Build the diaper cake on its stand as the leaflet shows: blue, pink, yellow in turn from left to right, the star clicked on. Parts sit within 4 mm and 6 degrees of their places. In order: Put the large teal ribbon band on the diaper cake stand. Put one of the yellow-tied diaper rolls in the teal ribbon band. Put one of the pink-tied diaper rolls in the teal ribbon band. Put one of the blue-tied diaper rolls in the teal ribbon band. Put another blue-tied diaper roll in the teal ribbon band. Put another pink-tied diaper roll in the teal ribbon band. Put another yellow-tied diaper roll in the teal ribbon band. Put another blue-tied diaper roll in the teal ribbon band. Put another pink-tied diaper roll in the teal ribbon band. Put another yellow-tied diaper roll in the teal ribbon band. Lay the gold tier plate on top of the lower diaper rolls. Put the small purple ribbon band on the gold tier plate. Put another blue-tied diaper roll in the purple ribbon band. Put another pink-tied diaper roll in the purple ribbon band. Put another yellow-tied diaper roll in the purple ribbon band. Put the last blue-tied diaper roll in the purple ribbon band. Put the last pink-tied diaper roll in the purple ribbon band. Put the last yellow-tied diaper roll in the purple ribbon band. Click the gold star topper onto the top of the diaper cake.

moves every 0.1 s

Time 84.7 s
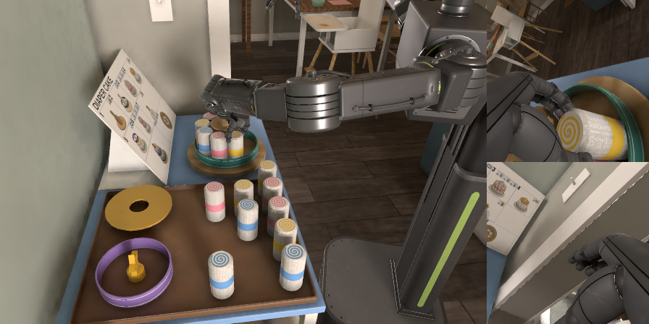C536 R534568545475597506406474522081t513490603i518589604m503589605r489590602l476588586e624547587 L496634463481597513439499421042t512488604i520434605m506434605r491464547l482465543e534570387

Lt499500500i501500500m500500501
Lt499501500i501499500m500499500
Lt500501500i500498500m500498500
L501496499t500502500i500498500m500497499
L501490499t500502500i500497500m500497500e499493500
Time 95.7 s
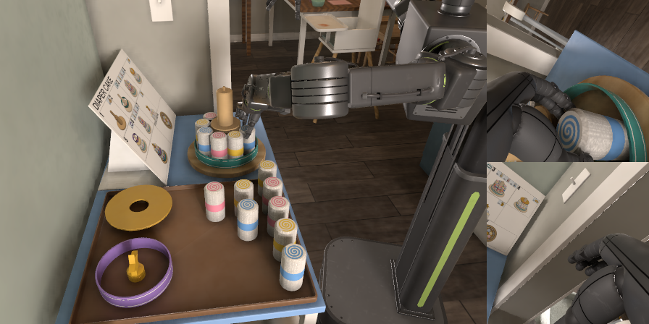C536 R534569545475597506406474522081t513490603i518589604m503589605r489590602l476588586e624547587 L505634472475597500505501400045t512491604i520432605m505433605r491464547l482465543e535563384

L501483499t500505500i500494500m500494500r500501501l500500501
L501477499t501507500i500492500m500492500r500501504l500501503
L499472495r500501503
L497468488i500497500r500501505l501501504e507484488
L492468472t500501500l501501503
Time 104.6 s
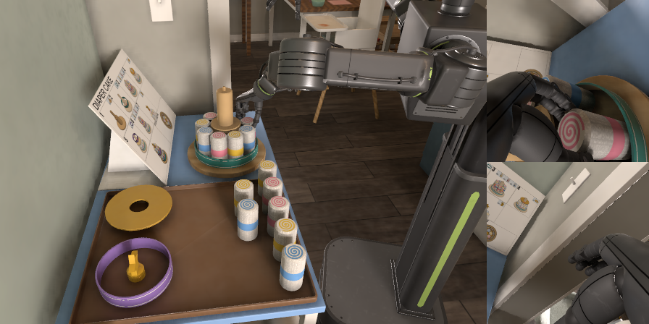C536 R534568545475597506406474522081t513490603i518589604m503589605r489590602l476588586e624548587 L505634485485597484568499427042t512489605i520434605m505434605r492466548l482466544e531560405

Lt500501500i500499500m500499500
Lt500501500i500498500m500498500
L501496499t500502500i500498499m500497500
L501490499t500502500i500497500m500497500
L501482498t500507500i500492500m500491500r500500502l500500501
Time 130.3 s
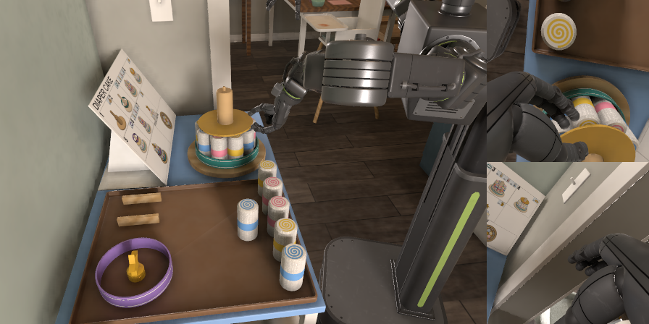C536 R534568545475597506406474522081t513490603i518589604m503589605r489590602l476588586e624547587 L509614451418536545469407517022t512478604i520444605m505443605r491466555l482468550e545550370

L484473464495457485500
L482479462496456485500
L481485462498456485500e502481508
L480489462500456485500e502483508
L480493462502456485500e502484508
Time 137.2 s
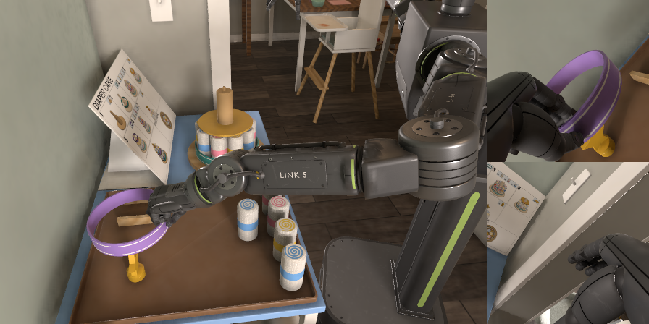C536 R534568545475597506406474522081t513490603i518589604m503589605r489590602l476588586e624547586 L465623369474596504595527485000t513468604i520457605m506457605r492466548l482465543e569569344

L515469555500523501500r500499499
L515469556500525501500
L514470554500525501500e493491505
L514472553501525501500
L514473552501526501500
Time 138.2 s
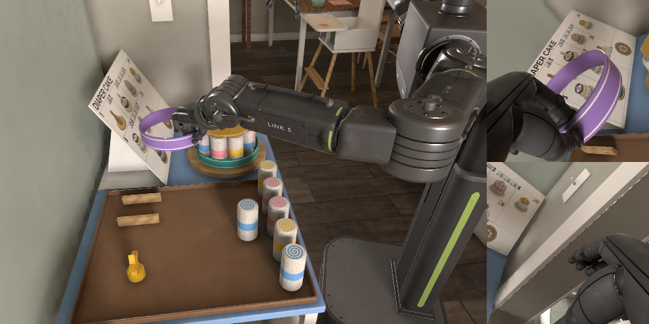C536 R534568545475597506406474522081t513490603i518589604m503589605r489590602l476588586e624547586 L475602412480596521564529429000t513468604i520457605m506457605r492465548l482465543e562564348

L513480551502525501500e476495520
L513482552501525501500e474494523
L513484553501525501500e474495525
L514487555501525501500e473497528
L515491557502525501500
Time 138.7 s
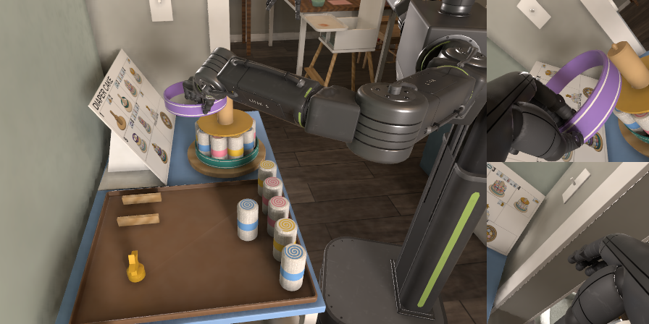C536 R534568545475597506406474522081t513490603i518589604m503589605r489590602l476588586e624547586 L480595433487595528536530412000t513468604i520457605m506457605r492465548l482465543e552562357

L515495559502525501500
L515504560502524500500
L514514557501523500500
L512526546501520500500e477515536
L509536533501516500500e483518528
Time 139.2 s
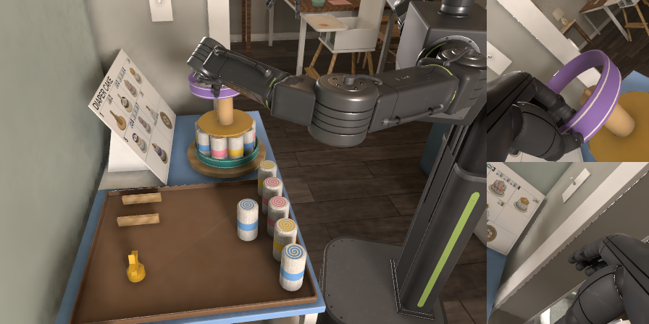C536 R534568545475597506406474522081t513490603i518589604m503589605r489590602l476588586e624547586 L485597457497595532505532405000t513468604i520457605m506457605r492465548l482465543e541565372

L506548519501510500500
L503555508
L502553502
L501545499i499506498m499508496r500499499
L502529499
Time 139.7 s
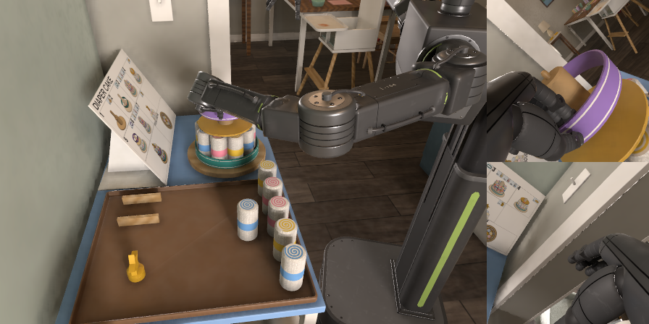C536 R534568545475597506406474522081t513490603i518589604m503589605r489590602l476588586e624547586 L487617462500595533496533406000t513468604i520457605m506457605r492465547l482465543e538576377

L502515500500500501500
hold
hold
L501499499
hold
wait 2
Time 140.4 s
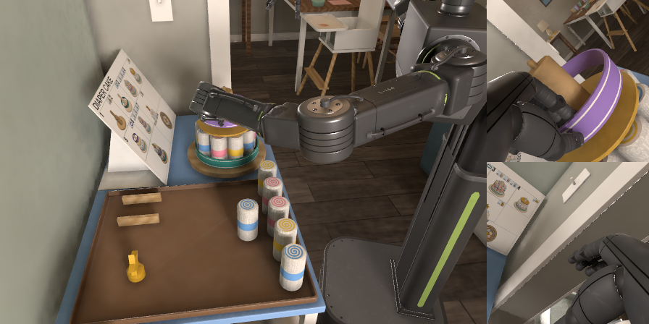C536 R534568545475597506406474522081t513490603i518589604m503589605r489590602l476588586e624547586 L487621462500595533496533406000t513468604i520457606m507457605r492464547l482465543e539578377

L501499498
Li498505498m497509495
hold
Lm499508496
Lt502487495i499507497m502504498
hold
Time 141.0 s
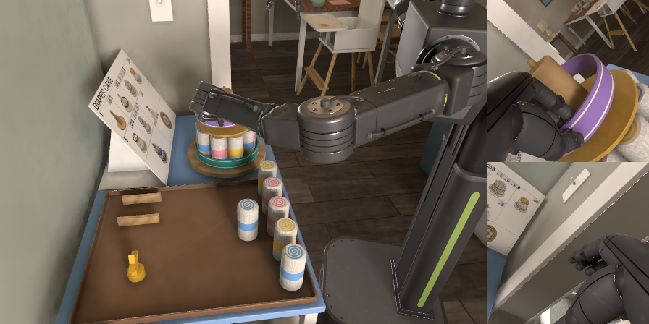C536 R534568545475597506406474522081t513490603i518589604m503589605r489590602l476588586e624547586 L487621461500595533496533406000t513468604i520456606m504458605r492464547l482465543e539578377

Lt501487495m500506496
L503503499499500500500i498505498m499508495
L508509500497500499500e499497501
L510514500496500499500
L508514501497500499500
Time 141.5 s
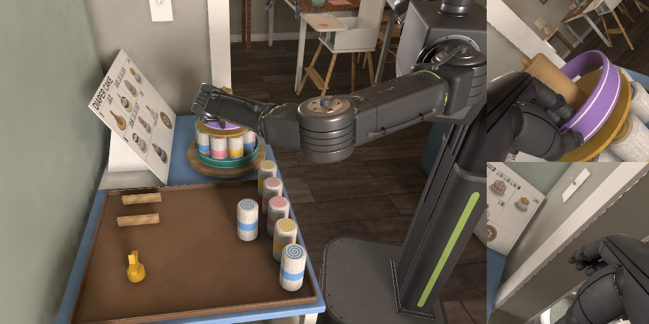C536 R534569545475597506406474522081t513490603i518589604m503589605r489590602l476588586e624547586 L488624461500595530496530405000t513468604i521457605m505457605r492464547l482465543e539577377

L504511500
hold
hold
hold
hold
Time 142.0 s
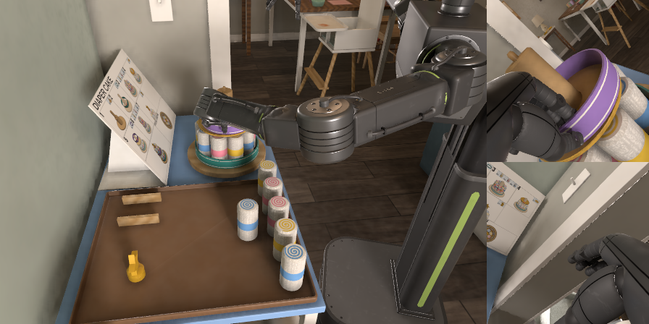C536 R534568545475597506406474522081t513490603i518589604m503589605r489590602l476588586e624547586 L489627461501596529496529404000t513467604i521457605m505457605r492464547l482465543e539578377

hold
L501501500
hold
hold
hold
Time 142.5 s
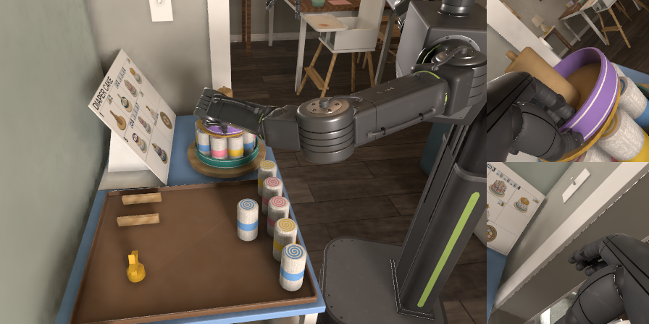C536 R534568545475597506406474522081t513490603i518589604m503589605r489590602l476588586e624547586 L489627461501596529496529404000t513468604i521457605m505457605r492464547l482465543e539578377

L498500500
L496500499
L496500499
hold
hold
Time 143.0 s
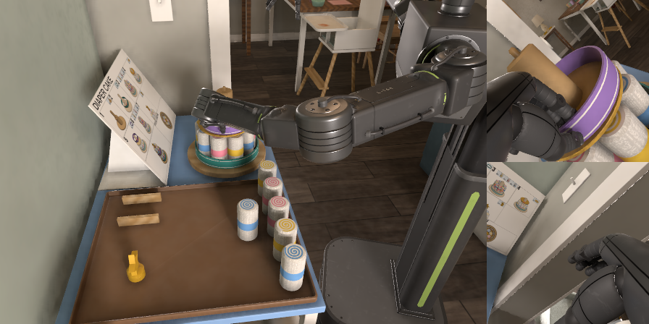C536 R534568545475597506406474522081t513490603i518589604m503589605r489590602l476588586e624547586 L488627461501596529496529404000t513467604i521457605m505457605r492464547l482465543e538578378

hold
L499501499
L497501499
hold
hold
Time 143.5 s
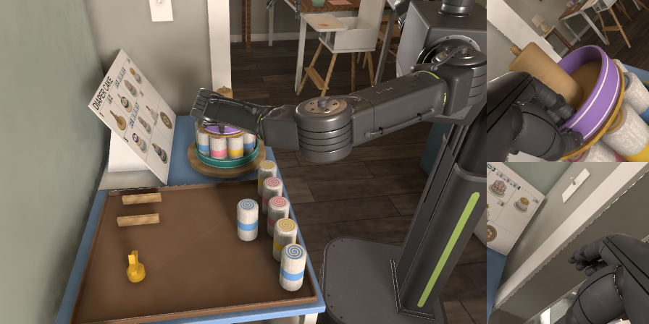C536 R534568545475597506406474522081t513490603i518589604m503589605r489590602l476588586e624547586 L487627461501596529496529404000t513467604i521457605m505456605r492464547l482465543e538579379

hold
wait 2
L500501499t501494498i499503499m500504498
L500502499t500501500i500501500m500501500
Li500499500m500499500
Lt500502500i500498500m500498500
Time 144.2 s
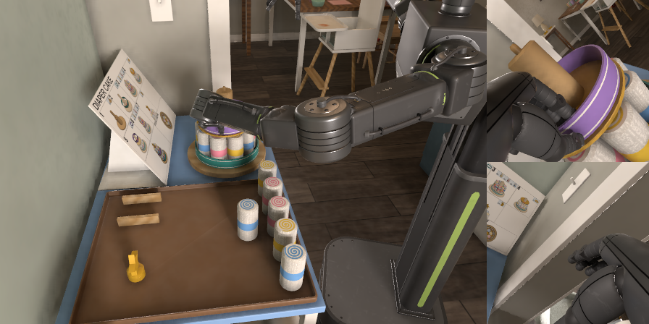C536 R534568545475597506406474522081t513490603i518589604m503589605r489590602l476588586e624547586 L487628461501596529496529404001t513469604i521456606m505455605r492464547l482465543e538579379

L501497499t500502500i500497500m500498500
L501491499t500503500i500497500m500497500
L501480499t500508500i500489500m500490500r500500502l500500502
L501472499r500501503l500501503
L501476499i499492500m500493500r500502506l501502503
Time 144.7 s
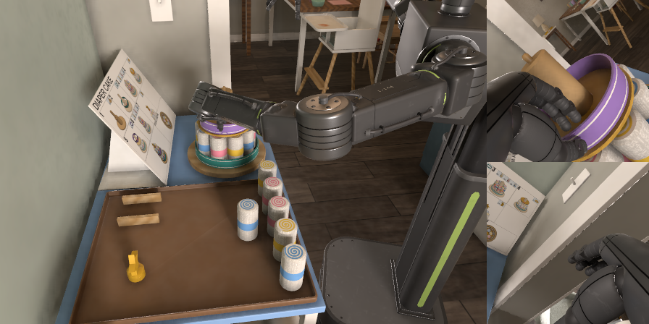C536 R534568545475597506406474522081t513490603i518589604m503589605r489590602l476588586e624547586 L487623461501596529496529404017t513476604i521446606m506446605r492464549l482466545e538577378

L502485500t500502501l500501504
Lr500500503
L501498500r500500502l500500503
hold
Lr500500502
L502493497500499500500t500505500i500496500m500495500
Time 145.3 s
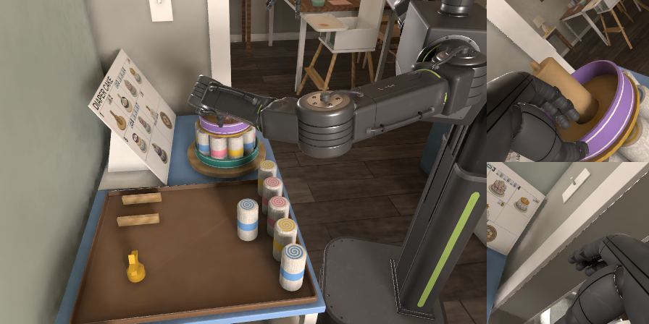C536 R534568545475597506406474522081t513490603i518589604m503589605r489590602l476588586e624547586 L487619461501596529496529404022t513478605i520443606m506444605r492466555l482467550e538575378

L503482493499498500500t500510500i500490500m500489500e502488494
L505474484498496500500t500515500i500486500m500485500e506479485
L509472472496494500500t500515500i500485500m500485500e512478474
L512477459495491500500e521480465
L515485447494489500500
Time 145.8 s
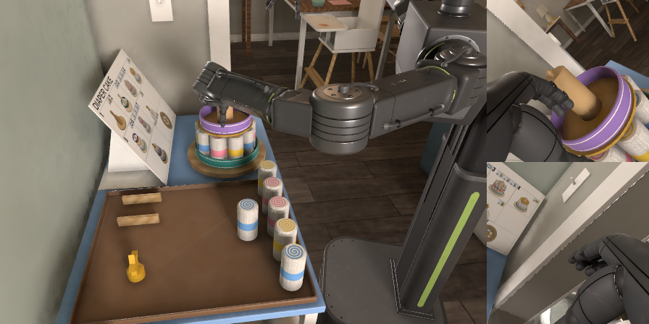C536 R534569545475597506406474522081t513490603i518589604m503589605r489590602l476588586e624547586 L489611454499597525502525403057t512495605i520425606m506426605r492466555l482467550e542569370

L517495440494487499500
L518502437493486498500
L518507436492485498500
L518509436492485498500
L518512436492485498500
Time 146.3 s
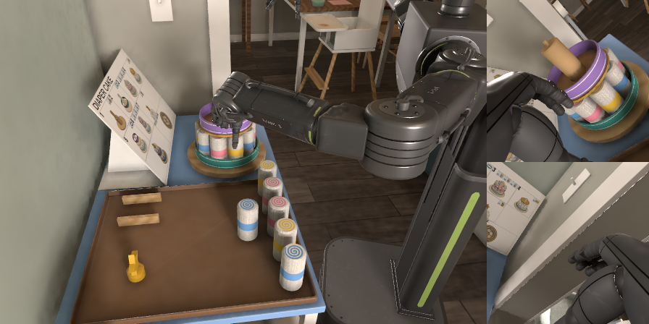C536 R534568545475597506406474522081t513490603i518589604m503589605r489590602l476588586e624547586 L496612426496599514524515404060t512497605i520424606m506424605r492466555l482467550e557566352

L518514437492485497500e540501471
L517517438492486497500
L517522439492486496500
L516528444493487497500
L514533451494488497500
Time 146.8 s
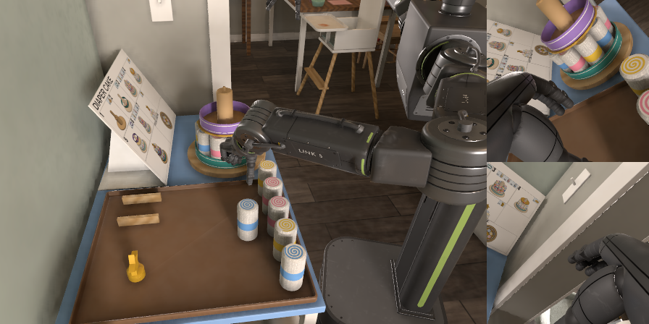C536 R534568545475597506406474522081t513490603i518589604m503589605r489590602l476588586e624547586 L502619403498600505541505409060t512497605i520424606m506424605r492466555l482467550e573568341

L510535464495491498500
L507534477496494498500
L504527489498496499500
L502516496
hold
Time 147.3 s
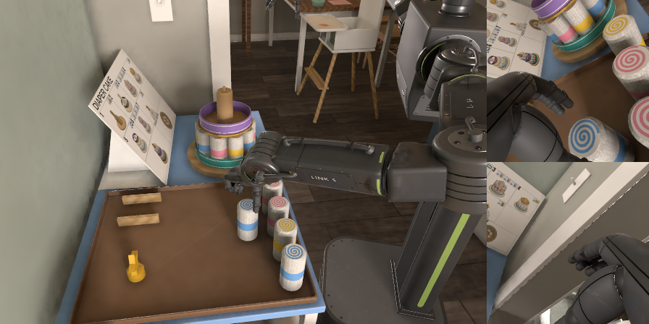C536 R534568545475597506406474522081t513490603i518589604m503589605r489590602l476588586e624547586 L504632393500600500550500413060t512497605i520424606m506424605r492466555l482467550e578570339

hold
hold
hold
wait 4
L501509501t500497500i500503500m500506500
L501517501499500500500t500491500i500509500m500511500
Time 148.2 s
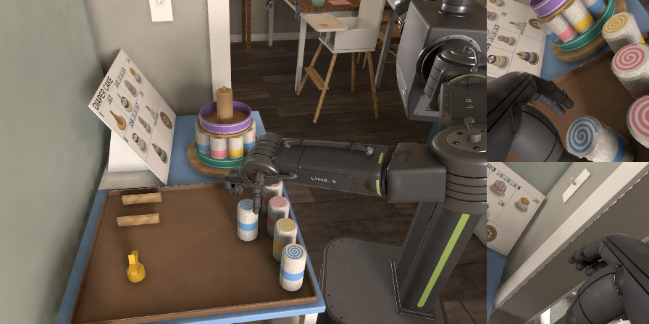C536 R534568545475597506406474522081t513490603i518589604m503589605r489590602l476588586e624547586 L504633393500600500550500413057t512496605i520426606m506427605r492466555l482467550e578570339

L501518501t500490500i500510500m500511500
L501512500t500491500i500509500m500505500
Lt500503500m499500500
L501500500t500499499i500502499m500502499
L501490500t501493499i500503499m500505499r500500498l500500499
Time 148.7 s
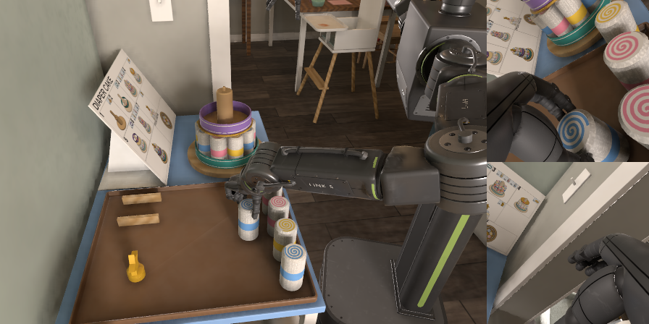C536 R534568545475597506406474522081t513490603i518589604m503589605r489590602l476588586e624547586 L505637393500600499550499413044t512491605i520435605m505435605r492466555l482467550e577571340

L501479500500499500500t501486498i499504499m500507498l501500498
L501464500500496500500t501488499m500505499r500500498
L501452502500494500500t501487499i499507500m500507499r500500498l501500498
L500446510500493500500r500500498l500500498
L498445519500493500500i500507499r500500498
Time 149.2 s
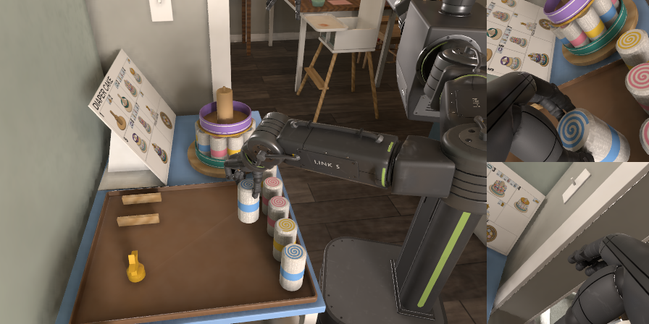C536 R534568545475597506406474522081t513490603i518589604m503589605r489590602l476588586e624547586 L504624394500600499554500416042t513489605i520435606m505436605r492466552l483467547e580569339

L495448533500492500500r499500498l500500498
L493451545500492500500e475487512
L492456554500491500500r500500498l500499498e466484518
L491459559500491500500e462479522
L491463562500490500500r500499498
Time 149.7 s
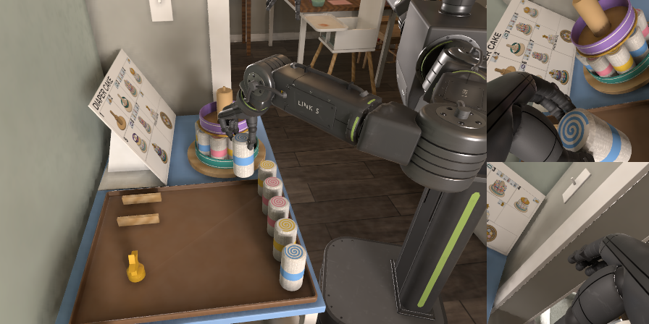C536 R534569545475597506406474522081t513490603i518589604m503589605r489590602l476588586e624547586 L501603414500600499565499424041t513490605i520435605m505436605r492466549l482466544e570564343

L491465564501490500500
L491468565501489500500
L491469566501489501500r500499499l500499499
L491469566500489501500
L491469566500489501500
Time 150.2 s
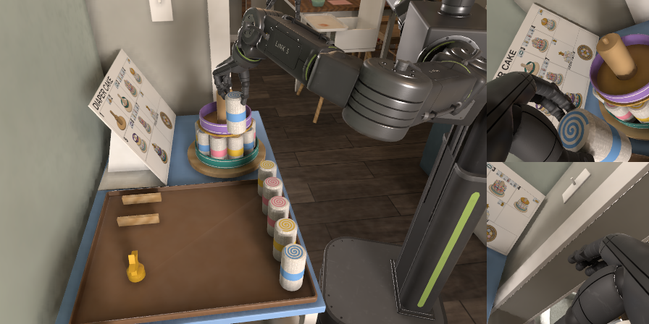C536 R534568545475597506406474522081t513490603i518589604m503589605r489590602l476588586e624547586 L496590440501600499576499434041t513490605i520435605m505436605r492464548l482465543e552555358

L491469565501489501500e467471555
L490468565501489501500
L491468565501490501500
L491469565500490501500
L490473566500490501500
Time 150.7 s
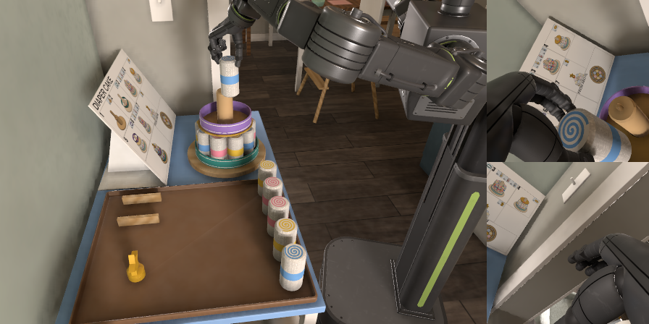C536 R534568545475597506406474522081t513490603i518589604m503589605r489590602l476588586e624547586 L492578467501600499584499446041t513490605i520435605m505436605r492464548l482465543e540543382

L490478566501490501500e487482571
L491489563501492501500e491488567
L492501556501493501500e494495561
L494514542500494501500
L495522528
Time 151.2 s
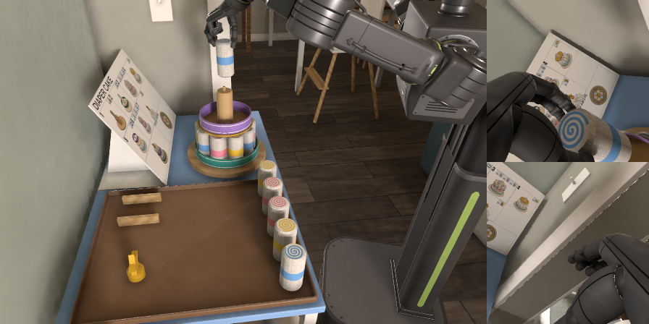C536 R534569546475597506406474522081t513490603i518589604m503589605r489590602l476588586e624547586 L488575489501600499589499455041t513490605i520435605m505436605r492464548l482465543e537539408

L497519514
L499512505501499501500
hold
hold
hold
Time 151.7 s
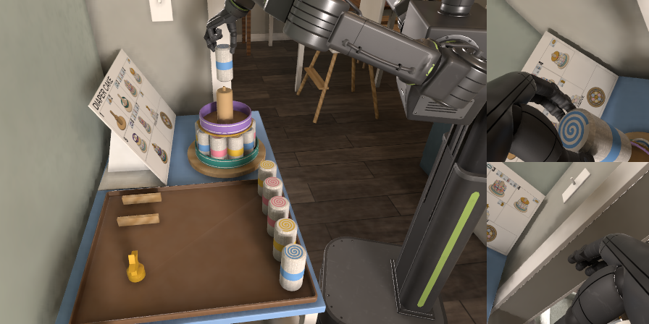C536 R534568545475597506406474522081t513490603i518589604m503589605r489590602l476588586e624547586 L487580493500600500590500457041t513490605i520435605m505436605r492464548l482465543e536541412

hold
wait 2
L501499497
L501499497
L501499497
hold
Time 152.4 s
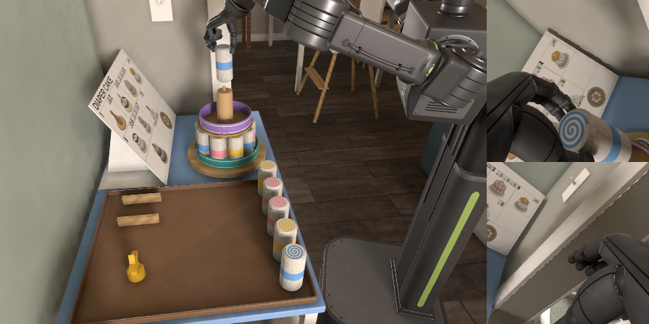C536 R534568545475597506406474522081t513490603i518589604m503589605r489590602l476588586e624547586 L487580493500600500590500457041t513490605i520435605m505436605r492464548l482465543e536541411

hold
L499501497499499500500
L499504496498499501500
L499513496
L500524497
L501537498499500500500
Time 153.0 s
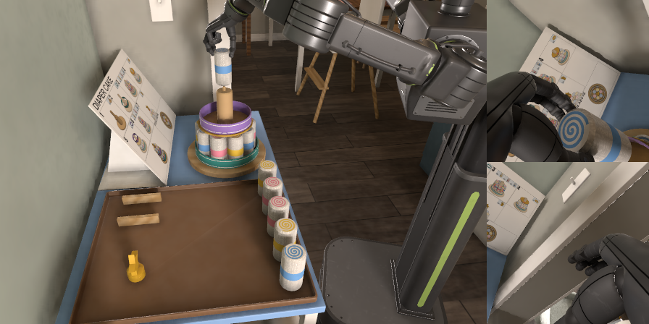C536 R534568546475597506406474522081t513490603i518589604m503589605r489590602l476588586e624547586 L487584492499600498591500458041t513490605i520435605m505436605r492464548l482465543e535542411

L501546498e494518500
L501546498e494519500
L501541498m500507498r500499499e495517500
L501535499e496516501
L501529499e497513502
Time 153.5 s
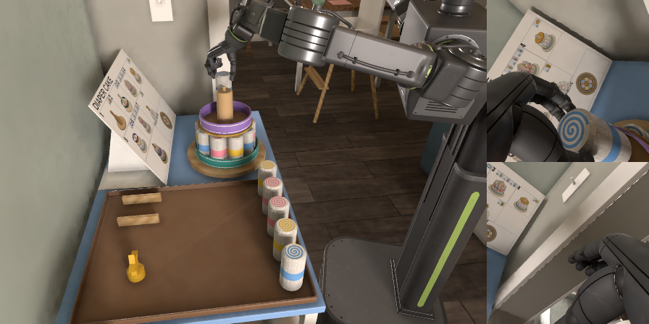C536 R534569546475597506406474522081t513490603i518589604m503589605r489590602l476588586e624547586 L487600492499600497591499458041t513490605i520435605m506436605r492464547l482465543e533549411

L502523499
L501516499
L501510499
hold
hold
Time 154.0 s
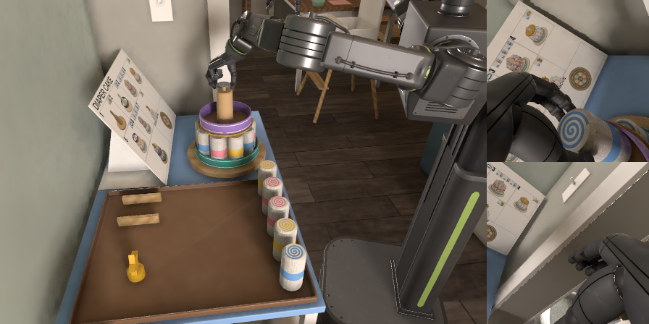C536 R534569545475597506406474522081t513490603i518589604m503589605r489590602l476588586e624547586 L487608492499600497591499458041t513490605i520435605m506437605r492464547l482465543e532552412

hold
Lt501494500i499503500m500504499
L501501499t500501500i500501500m500501500
Li500499500m500499500
Lt500501500i500498500m500498500
L501495498t500501500i500497500m500497500
L501490498t500502500i500497500m500497500
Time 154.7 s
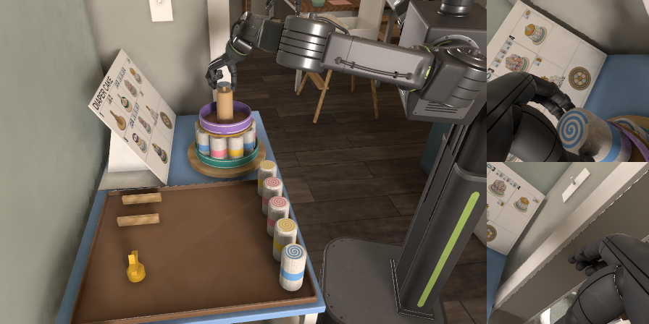C536 R534569546475597506406474522081t513490603i518589604m503589605r489590602l476588586e624547586 L487609492499600497591499458046t513492605i520433605m506435605r492464547l482465543e532552412

L501482498t500507500i500491500m500490500r500501503l500500501
L501477498t500505500m500490500l500502505
L503472494500501500500r500502506l500501503
L505469488r500500503
L509471476501502500500r500500503l500500501
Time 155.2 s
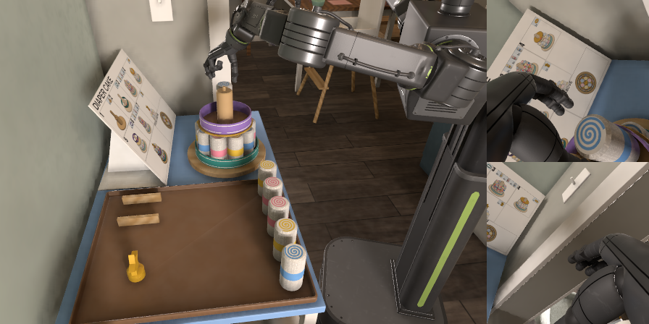C536 R534569546475597506406474522081t513490603i518589604m503589605r489590602l476588586e624547586 L487601491499600497590499457061t513498605i520425605m506424605r492465552l482466546e533549409

L514477464501503500500r500500502e507487461
L518487451501504500500l500500502e509491448
L522498442500505500500e512497440
L524507437500506499500r500501502l501501503e516505434
L524513435500506499500l501501502e520510434
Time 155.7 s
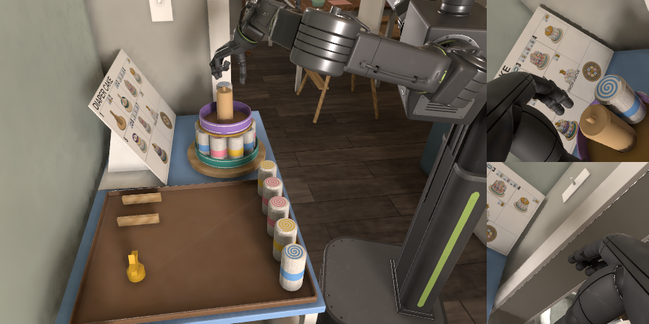C536 R534568545475597506406474522081t513490603i518589604m503589605r489590602l476588586e624547586 L493594475498600498588501453061t513498605i520424605m506424605r492465554l481466548e537546389

L524516435500506499500
L524518436500506499500
L524519437500507499500
L525520437500507499500
L525521437500507499500
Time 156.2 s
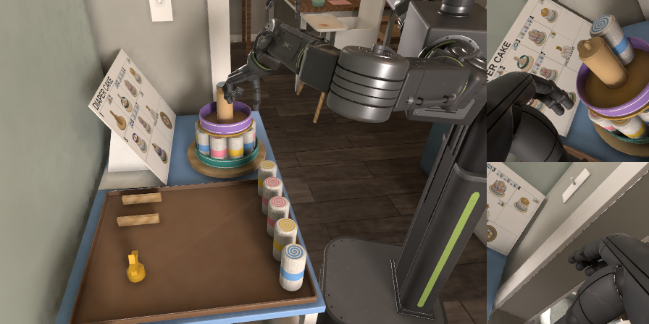C536 R534568545475597506406474522081t513490603i518589604m503589605r489590602l476588586e624547586 L503602447498600499583501445061t513498605i520424605m506424605r492466556l482467550e549553363

L525521437500507499500
L524521437500507499500
L524522437500506499500
L524524438500506499500
L524526439500506499500
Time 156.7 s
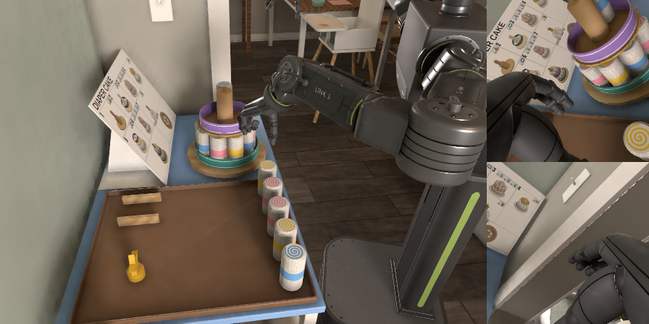C536 R534568545475597506406474522081t513490603i518589604m503589605r489590602l476588586e624547586 L512610422498600500578501437061t513498605i520424605m506424605r492466556l482467550e571564343

L523529441500506499500
L522532443500506499500
L519536449500505499500
L517539457500504499500e541515492
L512538470
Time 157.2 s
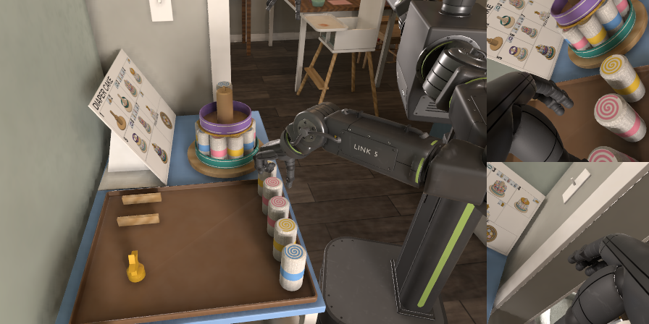C536 R534568545475597506406474522081t513490603i518589604m503589605r489590602l476588586e624547586 L520622401499600501573501432061t513498605i520424605m506424605r492466556l482467550e593572335

L507533483500502500500
L504523493
L502512497
hold
hold
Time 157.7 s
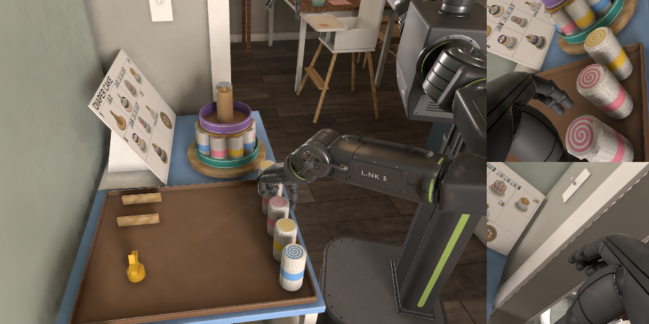C536 R534568545475597506406474522081t513490603i518589604m503589605r489590602l476588586e624547586 L522633395500600501571501430061t513498605i520424605m506424605r492466556l482467550e596574334

hold
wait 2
L501499501
L501499502
hold
hold
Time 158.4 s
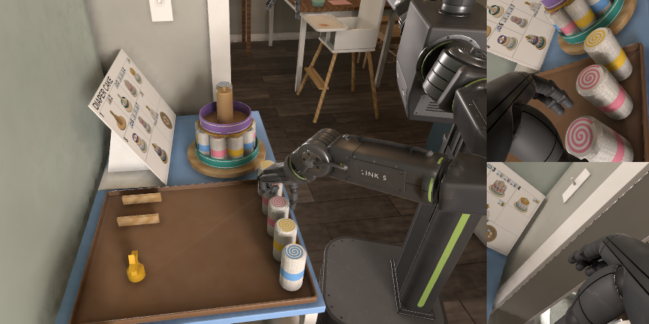C536 R534568545475597506406474522081t513490603i518589604m503589605r489590602l476588586e624547586 L522633396500600501571501430061t513498605i520424605m506424605r492466556l482467550e596574334

L501499501
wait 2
L501508500499500500500t500498500i500503500m500503500
L501515499t500492500i500509500m500509500
L501515499t500489500i500511500m500512500
L501510500t500489500i500505500m500505500
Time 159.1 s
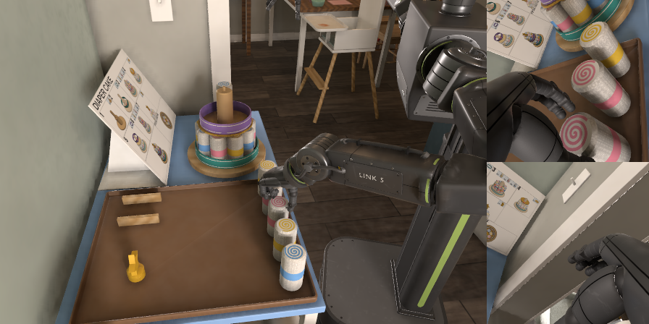C536 R534568545475597506406474522081t513490603i518589604m503589605r489590602l476588586e624547586 L522636396500600500571500430051t513494605i520430605m506429605r492466556l482467550e595574334

L501505500t500497500i500504500m500505500
L501500500i499502500m500501500
L501491500t501495499i499505499m500504499r500500498l500500499
L501480500500501500500t501488499i499506500m500505499l500500498
L501464500500503500500r500500497l501500498
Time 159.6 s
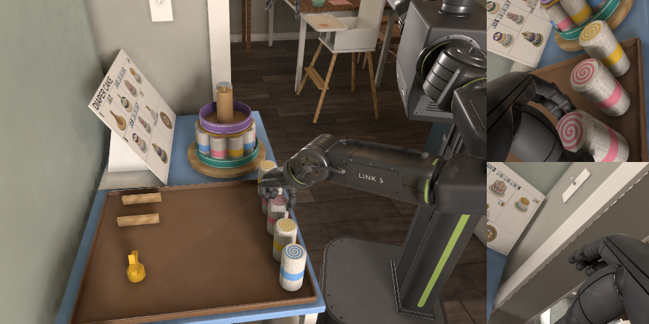C536 R534568545475597506406474522081t513490603i518589604m503589605r489590602l476588586e624547586 L522635396500600500571500430043t513490605i520435605m506434605r492466554l482467549e595573334

L500451501500506499500t501487498i500507499m500506499l501500498
L497441506500507499500m500507499r500500498l501500498
L492436513500507500500r500500498l500500498
L486437524500507500500t500487499i499507499r500500498l500500498
L481441533500507500500
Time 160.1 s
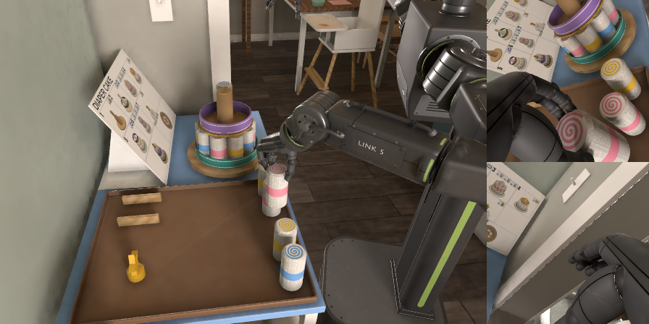C536 R534568545475597506406474522081t513490603i518589604m503589605r489590602l476588586e624547586 L520613399500600500565500424042t513489604i521435605m506435605r492466551l483467546e592571335

L477447542500508500500r500500498l500500498
L475452548500508500500
L473456552500509500500e443468527
L473459555500509500500t501487498r499499498l500499499e445465532
L472462557500509501500e447465538
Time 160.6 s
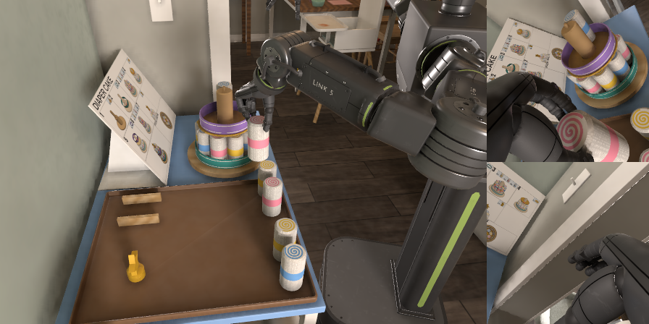C536 R534568545475597506406474522081t513490603i518589604m503589605r489590602l476588586e624547586 L509594418501600499556499417042t512489605i520435605m506435605r492466549l482467544e570560344

L473465558501509501500e450467543
L473469559501509501500
L472471560501509501500
L472474562501509501500
L471476563501509501500
